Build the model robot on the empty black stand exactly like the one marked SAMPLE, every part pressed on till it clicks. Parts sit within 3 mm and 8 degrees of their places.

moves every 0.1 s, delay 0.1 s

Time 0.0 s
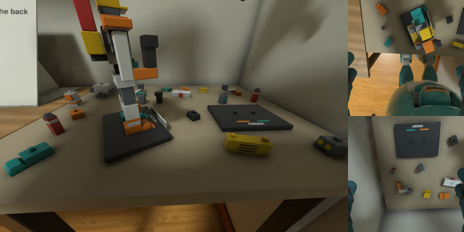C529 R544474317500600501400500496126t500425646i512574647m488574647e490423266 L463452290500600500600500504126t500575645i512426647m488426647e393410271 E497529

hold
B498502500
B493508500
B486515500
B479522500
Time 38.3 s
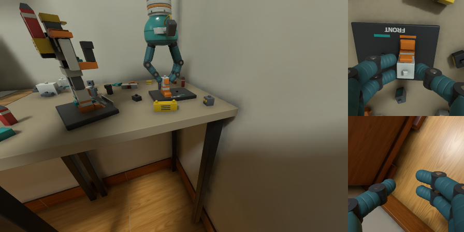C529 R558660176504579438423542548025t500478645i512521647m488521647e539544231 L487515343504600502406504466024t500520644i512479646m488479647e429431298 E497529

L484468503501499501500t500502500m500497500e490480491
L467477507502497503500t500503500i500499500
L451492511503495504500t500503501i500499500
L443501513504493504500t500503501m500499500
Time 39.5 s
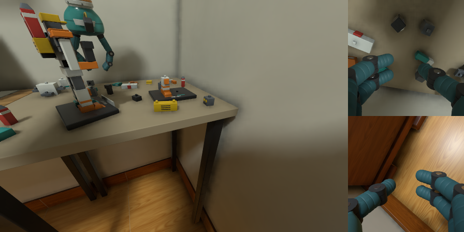C529 R558660176504579438423542548025t500478645i512521647m488521647e539544231 L422511358486597517418498443031t500525645i512476646m488476647e398426286 E497529

L443506513506493504500
L444506512506493504500
L446506512505494503500e481515493
L452505510504495502500e484515495
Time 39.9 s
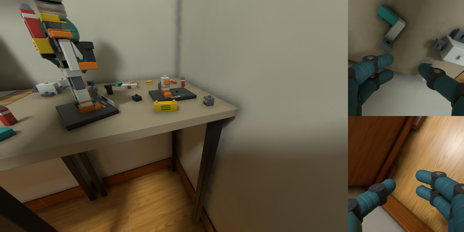C529 R558660176504579438423542548025t500478645i512521647m488521647e539544231 L401513362480595523423499436031t500525645i512476646m488476647e392429284 E497529

L461504508503497502500e489512497
L472502507
L482502505
L490501502
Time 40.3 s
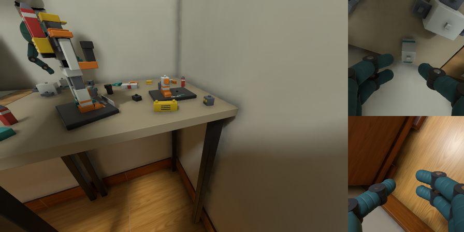C529 R558660176504579438423542548025t500478645i512521647m488521647e539544231 L384515366477594525425499433031t500525645i512476646m488476647e387435282 E497529

hold
hold
hold
L501508500
L501516500
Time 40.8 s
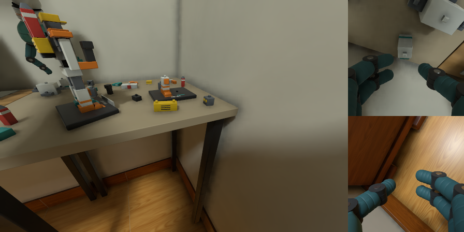C529 R558660176504579438423542548025t500478645i512521647m488521647e539544231 L383515366477594525425499433031t500525645i512476646m488476647e387436282 E497529

L501520500
L501518501
L500514500
L500509500
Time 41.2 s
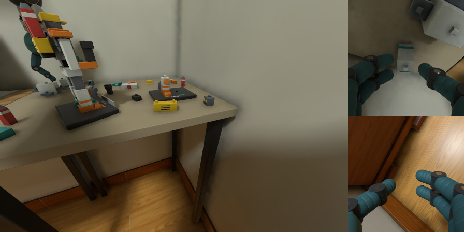C529 R558660176504579438423542548025t500478645i512521647m488521647e539544231 L384522366477594525425499433031t500525645i512476646m488476647e387438284 E497529

L500505500
hold
hold
Lt500496500i500504500m500504500
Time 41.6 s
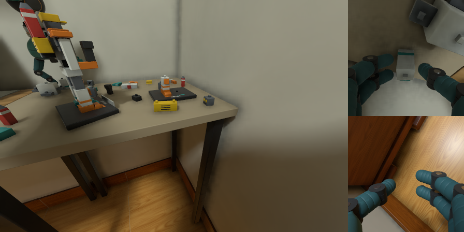C529 R558660176504579438423542548025t500478645i512521647m488521647e539544231 L384525366477594525425499433031t500525645i512476646m488476647e387440284 E497529

Lt500493500i500507500m500507500
Lt500496499i500503499m500503499
Lt500498500i500502500m500503500
Lt500496500i500504500m500505500
Li500503501m500504501
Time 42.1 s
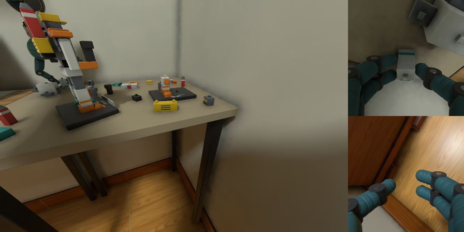C529 R558660176504579438423542548025t500478645i512521647m488521647e539544231 L384525366477594525425499433022t500520645i512481646m488481646e387440284 E497529

Lt500499500i500504500m500505500
Lt500497499i500502499m500503499
Lt500492497i500505498m500506497
Lt500487495i500508497m500509496
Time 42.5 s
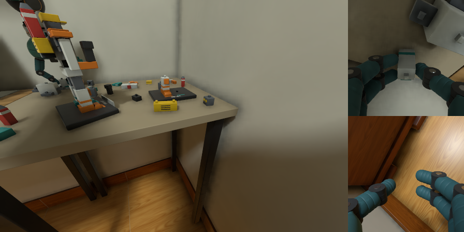C529 R558660176504579438423542548025t500478645i512521647m488521647e539544231 L384525366477594525425499433019t500519646i512483647m488483647e387440284 E497529

Lt500487495
Lt500487495i500509497m500510497
hold
Li500510497
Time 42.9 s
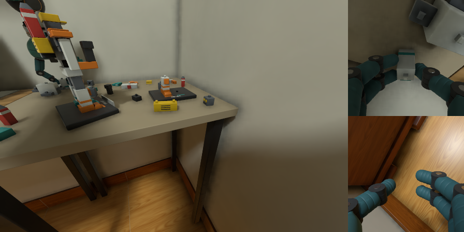C529 R558660176504579438423542548025t500478645i512521647m488521647e539544231 L384525366477594525425499433017t500517645i512483646m488483646e387440284 E497529

hold
L500499500
L500493500
L501485499499503500500
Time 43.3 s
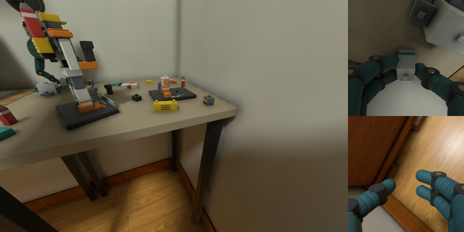C529 R558660176504579438423542548025t500478645i512521647m488521647e539544231 L384524366477594525425499433017t500517645i512483646m488483647e387439284 E497529

L504479494496514500500
L508477489493527499500
L512481483491538498500
L516488479491544498500
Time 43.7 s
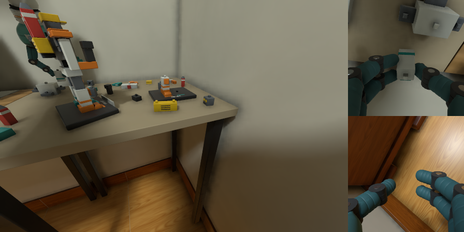C529 R558660176504579438423542548025t500478645i512521647m488521647e539544231 L387515363485596524409496458017t500517645i512483646m488483647e384436280 E497529

L519493477493546498500e486497485
L520497476494546497500e487499485
L519499476497547496500e486503485
L519502476499547495500
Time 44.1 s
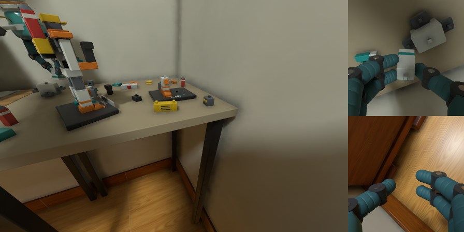C529 R558660176504579438423542548025t500478645i512521647m488521647e539544231 L396513351506598517406500535017t500517645i512483646m488483647e376436271 E497529

L518505477501546495500
L517508478503545494500
L514511482504538494500
L511514487504531495500
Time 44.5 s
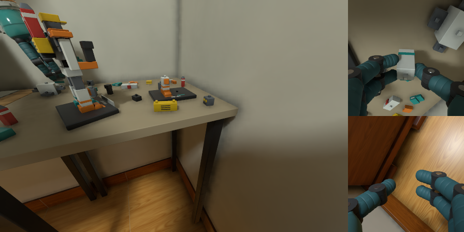C529 R558660176504579438423542548025t500478645i512521647m488521647e539544231 L404516342524596511447503585017t500517645i512483646m488483647e371439266 E497529

L507516492503521497500
L503515496502511498500
L501509498501505499500
hold
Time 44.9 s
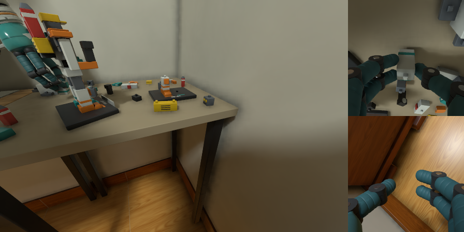C529 R558660176504579438423542548025t500478645i512521647m488521647e539544231 L406521339530595509466502594017t500517645i512483646m488483647e370442265 E497529

hold
L500503500500499499500
L500507501
L499507501501500499500
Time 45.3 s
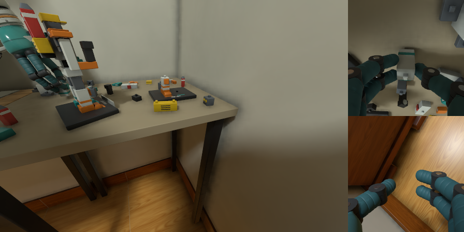C529 R558660176504579438423542548025t500478645i512521647m488521647e539544231 L406523339530595509466502594017t500517645i512483646m488483647e370443266 E497529

L500505500
L500504499
L500503500
hold
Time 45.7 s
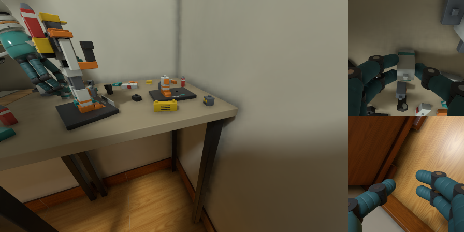C529 R558660176504579438423542548025t500478645i512521647m488521647e539544231 L406525339531595510466501594017t500517645i512483646m488483647e369444266 E497529

hold
Lt500491497i500507498m500508498
Lt500497499i500503499m500503499
Lt500501500i500499500m500499500
Lt500502500i500498500m500498500
Lt500503500i500497500m500497500
L500501500t500504500i500496500m500496500
Lt500506500i500495500m500494500
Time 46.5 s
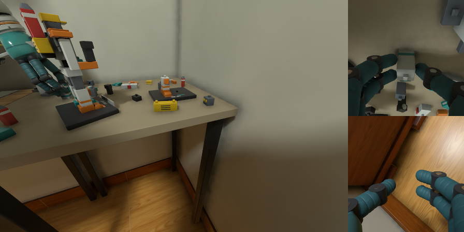C529 R558660176504579438423542548025t500478645i512521647m488521647e539544231 L406525339531595510466501594024t500521645i512480647m488480647e369444266 E497529

Lt500504500
Lm500497500
Lt500501500
L500499500
L500493500e501494499
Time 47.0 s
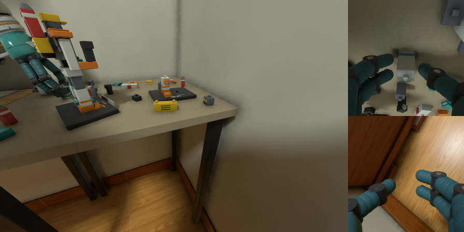C529 R558660176504579438423542548025t500478645i512521647m488521647e539544231 L406525339531595510466501594032t500525645i512476647m488476647e369444266 E497529

L500487500500502500500
L500485500503512503500
L500487500506524508500
L501489500507534511500
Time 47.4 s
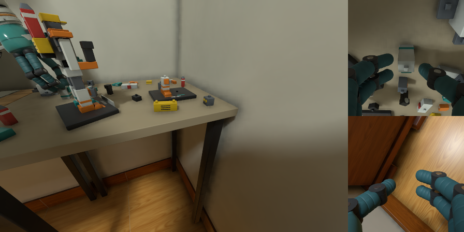C529 R558660176504579438423542548025t500478645i512521647m488521647e539544231 L406520339529595509478497598032t500525645i512476647m488476647e370441265 E497529

L502491501507541512500t500503500i500497500m500498500
L501491501506544512500
L501491501505545512500t500502500e508494509
L501491501503544511500i500499500e509493509
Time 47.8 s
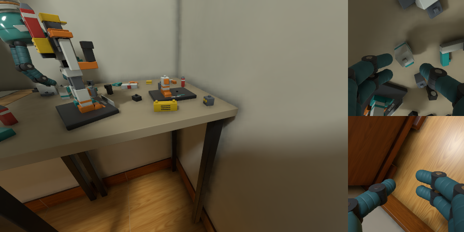C529 R558660176504579438423542548025t500478645i512521647m488521647e539544231 L406516339516599505541489591036t500528645i512474647m488474647e372440269 E497529

L502492500501542510500
L502497500500536508500
L502500501500529507500
L502504501499521505500
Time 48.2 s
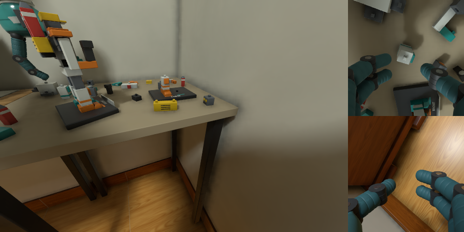C529 R558659176504579438423542548025t500478645i512521647m488521647e538544232 L407513339504600501585496552037t500528645i512473647m488474647e376439272 E497529

L502504501499514503500
L501503500500507501500
L500501500500502500500
hold
